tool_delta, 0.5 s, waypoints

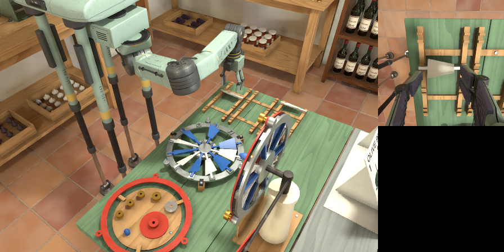R 148 832 1127, 0 100 0, 80 0 -60, 69. Base. Camera 907, -3 69 72, 100 5 0

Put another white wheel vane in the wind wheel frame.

R499500532
